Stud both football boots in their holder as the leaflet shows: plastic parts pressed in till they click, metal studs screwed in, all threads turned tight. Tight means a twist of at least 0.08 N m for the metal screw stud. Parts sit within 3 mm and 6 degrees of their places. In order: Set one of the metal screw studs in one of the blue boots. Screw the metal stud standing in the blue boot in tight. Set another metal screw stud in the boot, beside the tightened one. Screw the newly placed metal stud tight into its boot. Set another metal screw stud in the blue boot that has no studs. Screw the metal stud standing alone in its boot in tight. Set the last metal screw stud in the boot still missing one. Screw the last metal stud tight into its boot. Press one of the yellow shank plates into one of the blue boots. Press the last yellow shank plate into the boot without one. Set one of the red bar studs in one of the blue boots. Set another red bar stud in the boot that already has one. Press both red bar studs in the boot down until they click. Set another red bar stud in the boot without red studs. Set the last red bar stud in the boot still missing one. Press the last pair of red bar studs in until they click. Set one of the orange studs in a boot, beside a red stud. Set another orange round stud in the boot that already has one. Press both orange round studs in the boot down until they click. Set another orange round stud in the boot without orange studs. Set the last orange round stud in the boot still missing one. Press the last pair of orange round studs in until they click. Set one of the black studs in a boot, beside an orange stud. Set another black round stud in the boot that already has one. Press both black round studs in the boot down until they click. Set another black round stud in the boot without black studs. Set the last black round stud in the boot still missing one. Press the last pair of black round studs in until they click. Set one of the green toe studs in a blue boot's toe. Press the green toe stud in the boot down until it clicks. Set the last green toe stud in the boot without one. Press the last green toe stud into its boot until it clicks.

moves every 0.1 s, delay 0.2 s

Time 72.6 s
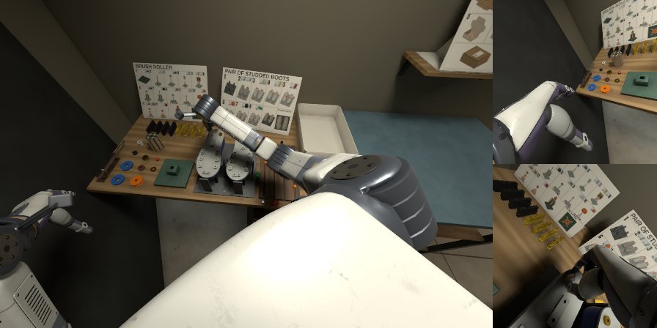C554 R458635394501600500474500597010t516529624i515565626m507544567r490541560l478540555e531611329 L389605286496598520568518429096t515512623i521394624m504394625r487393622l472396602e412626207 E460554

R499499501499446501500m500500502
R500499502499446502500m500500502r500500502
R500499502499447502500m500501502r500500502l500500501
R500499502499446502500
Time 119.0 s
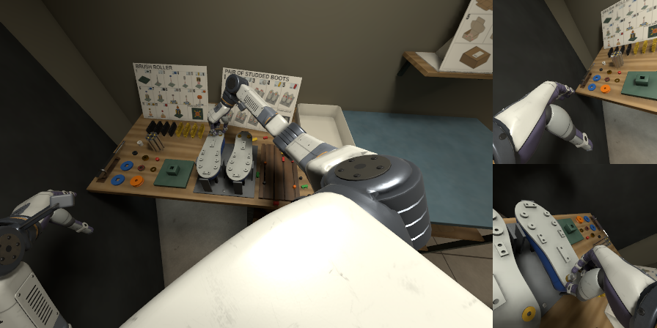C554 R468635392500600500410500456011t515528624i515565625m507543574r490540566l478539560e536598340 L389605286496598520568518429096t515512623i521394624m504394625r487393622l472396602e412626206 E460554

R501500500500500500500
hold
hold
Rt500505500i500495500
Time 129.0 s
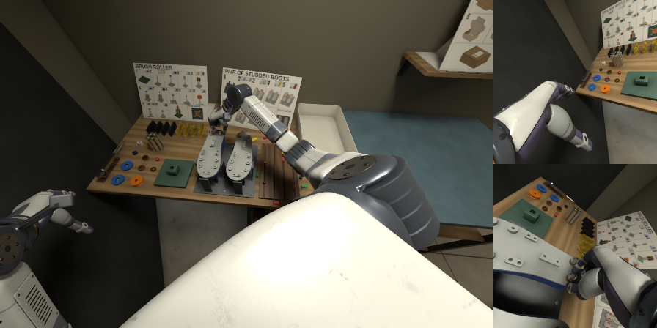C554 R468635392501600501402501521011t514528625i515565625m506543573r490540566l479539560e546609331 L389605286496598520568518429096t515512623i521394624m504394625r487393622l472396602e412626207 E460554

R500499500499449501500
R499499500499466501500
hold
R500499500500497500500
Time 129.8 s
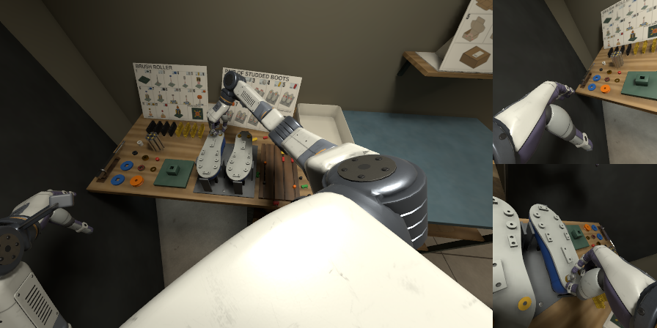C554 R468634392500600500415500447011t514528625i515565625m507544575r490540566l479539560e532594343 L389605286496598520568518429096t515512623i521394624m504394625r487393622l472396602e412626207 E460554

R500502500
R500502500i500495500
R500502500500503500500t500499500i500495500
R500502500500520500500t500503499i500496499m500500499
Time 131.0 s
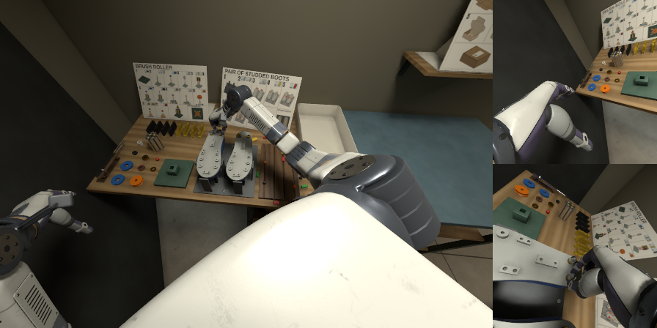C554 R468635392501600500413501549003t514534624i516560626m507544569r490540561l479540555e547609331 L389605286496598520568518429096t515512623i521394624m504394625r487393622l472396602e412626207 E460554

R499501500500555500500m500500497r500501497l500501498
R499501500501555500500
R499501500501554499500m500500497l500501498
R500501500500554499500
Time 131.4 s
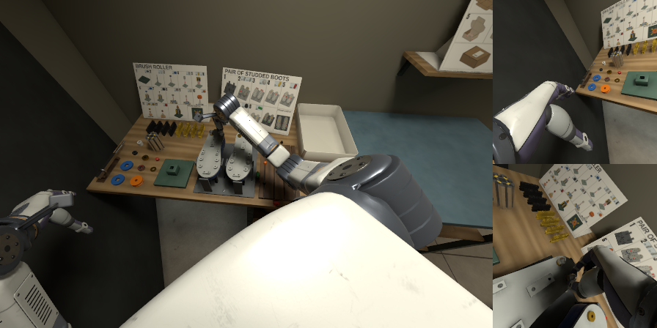C554 R468635392500600499468501595003t514534624i516559625m507544566r490541558l479541553e539617323 L389605286496598520568518429096t515512623i521394624m504394625r487393622l472396602e412626207 E460554

R499501500500555499500t503512497m500501498r500501499l500501499
R499501500500555498500
R499501499499555498500
R499501499499553499500r499501499e452472506
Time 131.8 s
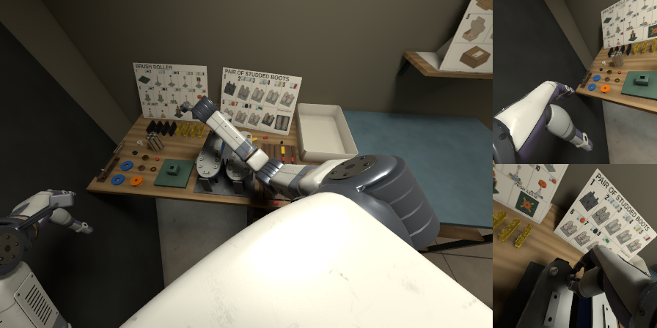C554 R468635393499600500540500592004t514533624i516559625m507545563r490542557l478542551e521618320 L389605286496598520568518429096t515512623i521394624m504394625r487393622l472396602e412626207 E460554

R499501500500551499500e453469506
R499501500500534499500
R499501499499516499500
hold
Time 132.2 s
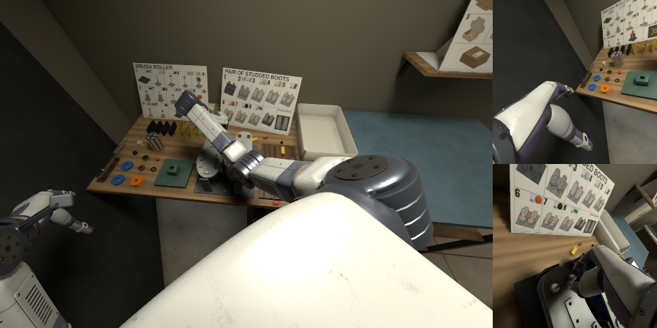C554 R468635392500600501589500545004t514533624i516559625m507545563r490542556l478542551e503608321 L389605286496598520568518429096t515512623i521394624m504394625r487393622l472396602e412626207 E460554

hold
hold
R499500500t502507498i501494498
Rt500501500i500499500e497499497
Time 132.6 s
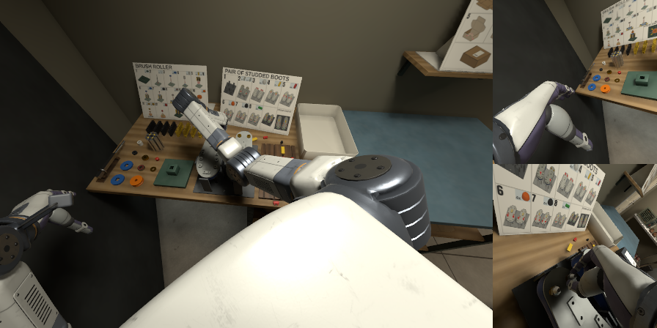C554 R468635392500600500592500539004t515534625i516559626m507545563r490543556l478542551e498605321 L389605286496598520568518429096t515512623i521394624m504394625r487393622l472396602e411626207 E460554

R500499500t500498500i500502500
R500499500500496500500t500496500i500503500
R500499500500477500500t500495500i500504500
R500500500500456500500
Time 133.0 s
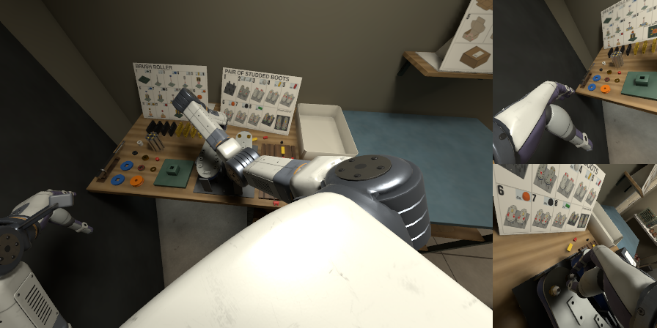C554 R468635392500600500592500539006t515532625i516561626m507545563r490543556l478542551e498605321 L389605286496598520568518429096t515512623i521394624m504394625r487393622l472396602e412626207 E460554

R501500500500443500500i499502500m500500502r500499502l500499501
R501499500500440500500m500499506r500499504l501498503e555528496
R501499500500439501500t501500500m500498507l501498506e560519503
R500500500500439501500m500500505r500499506l500499504
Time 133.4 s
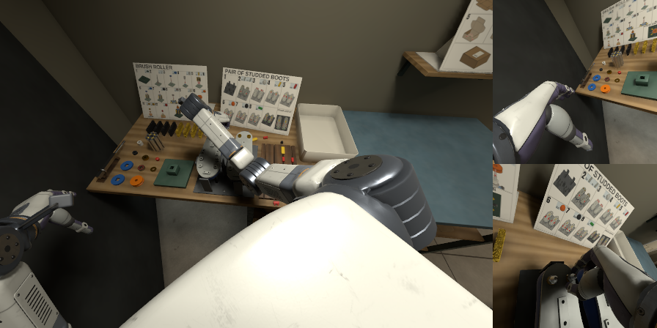C554 R468635392501600499555500583012t515528625i516565626m507545564r490542557l478541552e508614318 L389605286496598520568518429096t515512623i521394624m504394625r487393622l472396602e412626207 E460554

R499500500499439501500t500501500m499501504
R499500500499439501500m499500502r500499505l500500502
R500499501499439501500m500500502r500500502
R501500501499440502500m500500502r500500502
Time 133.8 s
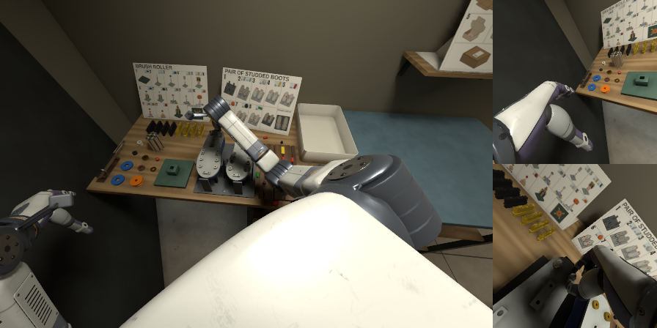C554 R468635392502600499477501597012t515528625i515565626m506544571r490540563l478540556e530619319 L389605286496598520568518429096t515512623i521394624m504394625r487393622l472396602e412626207 E460554

R501499501499440502500m500500502l501500501
R500499501499440502500
R500499501499439502500m500499501l501500501
R500499502499439502500
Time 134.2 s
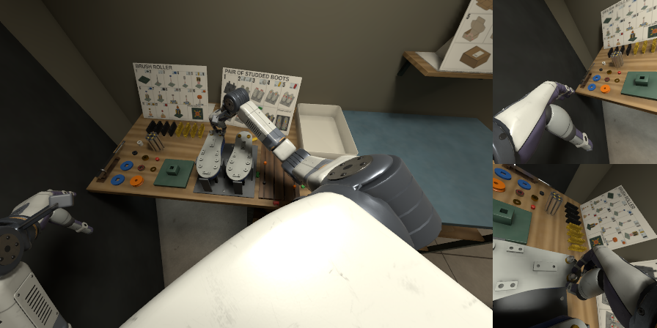C554 R468635392502600500413502550011t515529625i515565626m506544573r490540566l478540558e544614326 L389605286496598520568518429096t515512623i521394624m504394625r487393622l472396602e412626207 E460554

R499499501499439501500m500500501l500499501
R499498501499443501500
R499498500499462501500
hold
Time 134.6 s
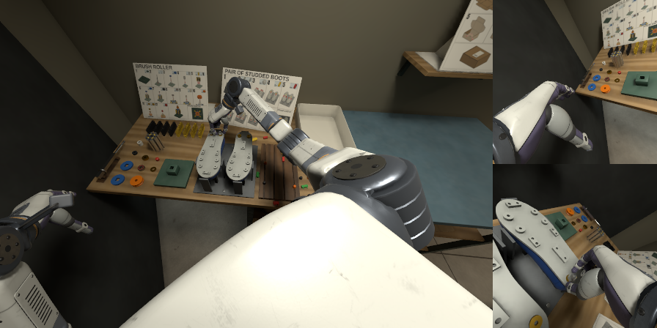C554 R468635392501600500404501471011t515529625i515565626m506543574r490540566l479539559e539602337 L389605286496598520568518429096t515512623i521394624m504394625r487393622l472396602e412626207 E460554

hold
hold
hold
hold
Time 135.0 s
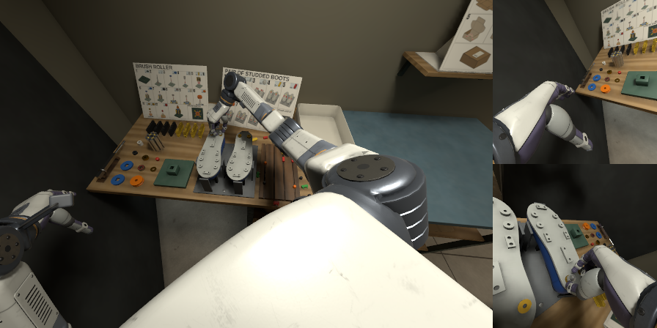C554 R468635392500600500414500449011t515529625i515565626m506544574r490540566l478539560e532595342 L389605286496598520568518429096t515512623i521394624m504394625r487393622l472396602e412626207 E460554

hold
hold
R500500501
hold
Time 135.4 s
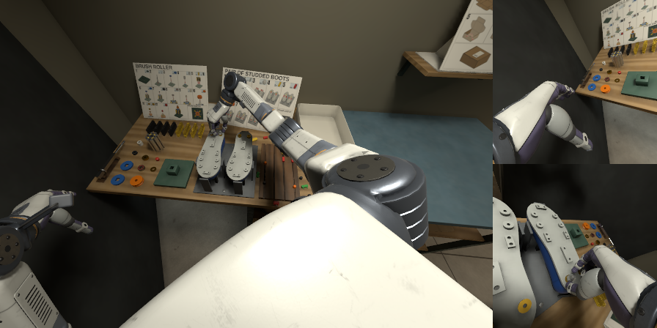C554 R468635392500600500414500450011t515529625i515565626m506544574r490540566l478539560e532595342 L389605286496598520568518429096t515512623i521394624m504394625r487393622l472396602e412626207 E460554

hold
hold
Rt500506500i500493500
R501501499
Rt500506500i501493500
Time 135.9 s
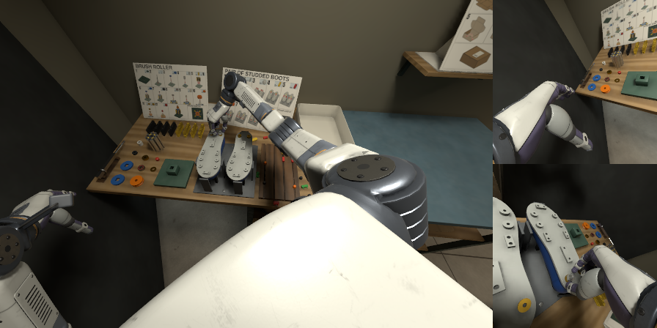C554 R468635392500600500414500450009t515530625i515564626m506544574r490540566l478539560e532595342 L389605286496598520568518429096t515512623i521394624m504394625r487393622l472396602e412626207 E460554

R501501499500503500500t500501499i501494499
R500501500500521500500t501507498i501492498m500500499
R500502500500541499500t502512496i502488496m500500497r500500497l501501498
R501501500500554500500t503517494i503486494
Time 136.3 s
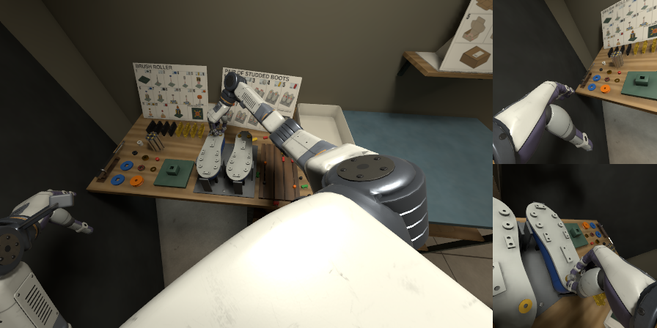C554 R468635392500600500412500453005t514531625i516559626m506544574r490540566l478539560e533595342 L389605286496598520568518429096t515512623i521394624m504394625r487393622l472396602e412626207 E460554

R501500500500557500500t503517495m500500497r500500497l501501497
R500500499500558500500t503516495m500500497r500500497
R499500499501558500500m500500497l500500498
R499500499501558500500t504515496m500500497r500500497l500500498
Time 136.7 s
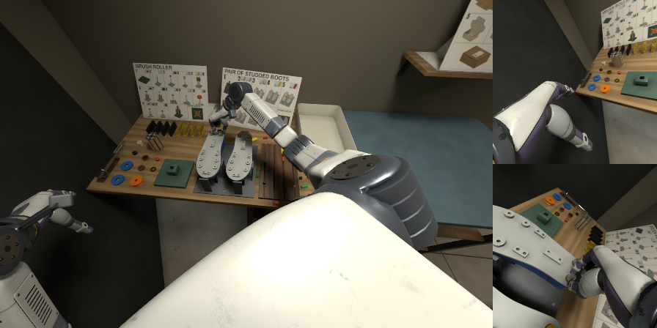C554 R468635392501600499402501520003t514533624i517558626m506544571r490540563l479540557e544606334 L389605286496598520568518429096t515512623i521394624m504394625r487393622l472396602e411626207 E460554

R499500499501558500500
R499500499501558500500t506515496i501486495m500500497r500501497l500501498
R498500499501558500500
R498500499501558499500m500500497r500501497l500501498
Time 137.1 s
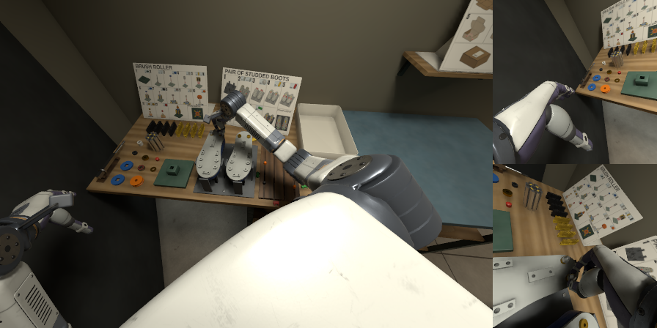C554 R468635392500600499444501583003t513534624i517559626m506544568r490540560l479540554e545614326 L389605286496598520568518429096t515512623i521394624m504394625r487393622l472396602e412626207 E460554

R498500499500558499500
R499500499500558499500m500501498r500501498l500501498
R499500499500556499500
R499500499500546498500
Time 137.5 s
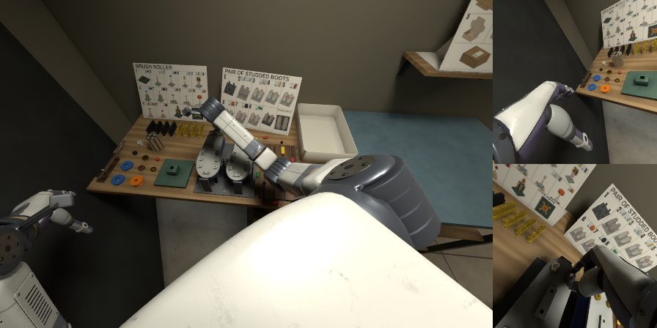C554 R469635392499600499528501596003t515534625i517559626m506544564r490541557l478541552e523617321 L389605286496598520568518429096t515512623i521394624m504394625r487393622l472396602e412626207 E460554

R498500500500536498500
R499500500500530499500
R499500500500528499500
R500500500500528499500
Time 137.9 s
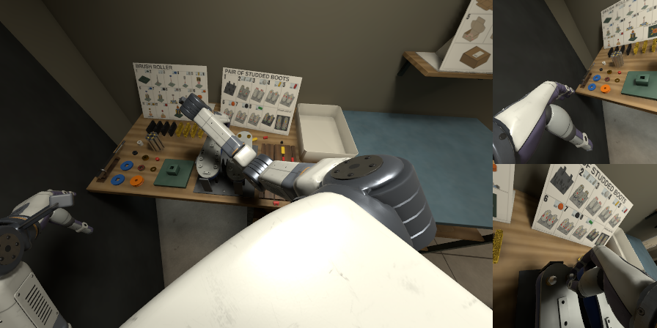C554 R468635392500600499570501572003t516534625i517559626m506545564r490542556l478542551e511613320 L389605286496598520568518429096t515512623i521394624m504394625r487393622l472396602e412626207 E460554

R500500500500526499500e471483499
R500500500500517500500
R499500500500507500500
R500500500
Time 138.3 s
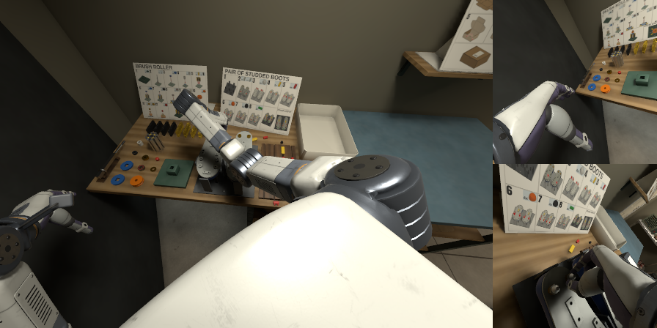C554 R468635392500600499591500542003t516534625i517559626m506545563r490542556l478542551e501607321 L389605286496598520568518429096t515512623i521394624m504394625r487393622l472396602e412626207 E460554

hold
hold
hold
hold
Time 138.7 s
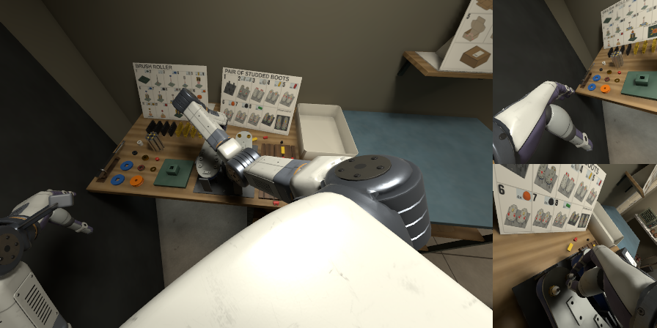C554 R468635392500600499592500540003t516534625i517559626m506545563r490542556l478542551e498606321 L389605286496598520568518429096t515512623i521394624m504394625r487393622l472396602e412626207 E460554

R501500500
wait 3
R500499500t501508498i500492498r500501500
Rt499500500i500499500r500500499
R500498500t500498500i500502500r500499500e497499497
R500498500500497500500t500496500i500504500r500499500
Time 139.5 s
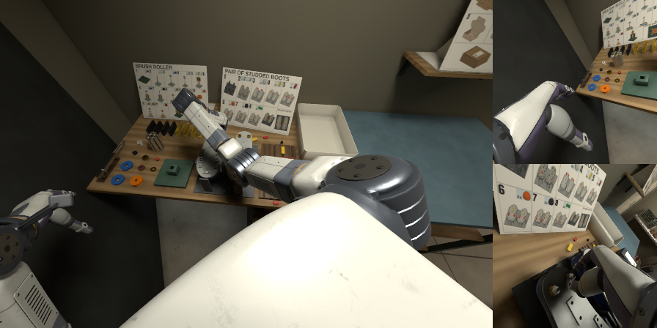C554 R468635392500600499592500540004t516533625i516559626m506545563r490542556l478542551e498606321 L389605286496598520568518429096t515512623i521394624m504394625r487393622l472396602e412626207 E460554

R500499500500480500500t500495499i499506499m500500502r500499502l500499501
R500500500500461500500t500497499m500499505r500499503l501497503
R501501500500449500500i499502500m500500505r500499507l500499504
R500500500500446500500m500499506l500499503
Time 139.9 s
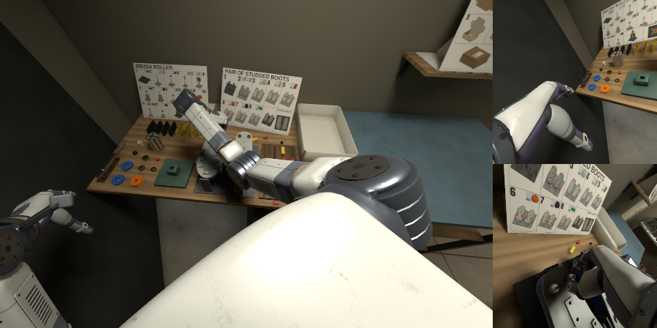C554 R469635392500600499584500554011t516529624i516564626m506545565r490541557l478541552e500607319 L389605286496598520568518429096t515512623i521394624m504394625r487393622l472396602e412626207 E460554

R500500500500446500500i500499500m500499505l500500502e553520501
R499500500500446500500t499500501r500500502l500501503
R500500500500445501500m500500502r500500502l500501503
R500500500500445501500m500500502r500500502l501500502e549502510
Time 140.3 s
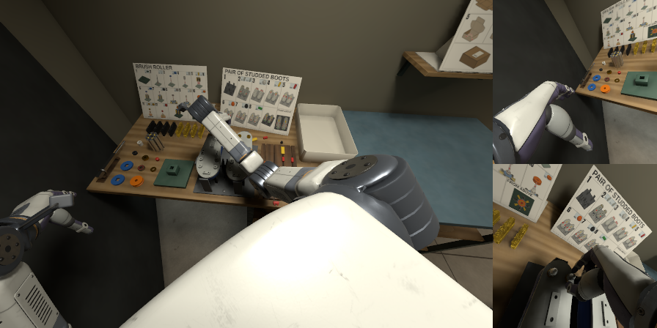C554 R468635392501600500528500596011t516528624i515565626m507543572r490540563l478540556e516618317 L389605286496598520568518429096t515512623i521394624m504394625r487393622l472396602e412626207 E460554

R500500500500446501500t500501500r500500502l501498502
R500500501499446501500e544486520
R500500501499446501500l500499501
R500500502499446501500
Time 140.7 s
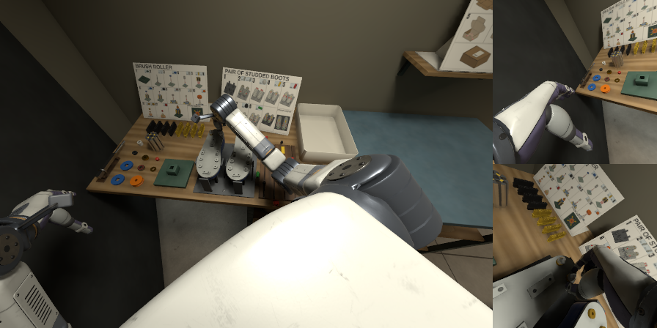C554 R468635392502600501456500590011t515528625i515565625m507543574r490540566l479539559e535619321 L389605286496598520568518429096t515512623i521394624m504394625r487393622l472396602e411626207 E460554

R500500501499446501500
R500499502498446501500
R500499501498446501500
R500499501498446501500
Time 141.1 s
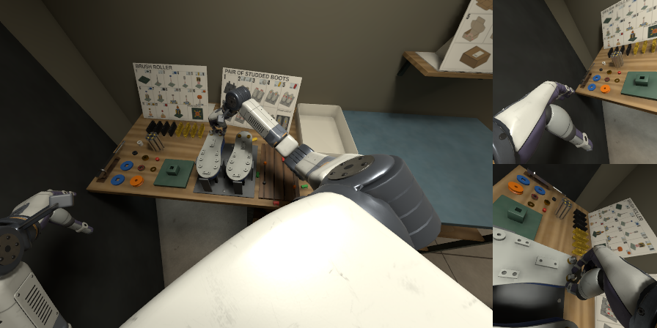C554 R468635392502600501404501529011t515529625i515565625m507543574r490540566l479539559e546609331 L389605286496598520568518429096t515512623i521394624m504394625r487393622l472396602e412626207 E460554

R500499501499446501500
R499499501499449501500
R499498500499466501500
hold
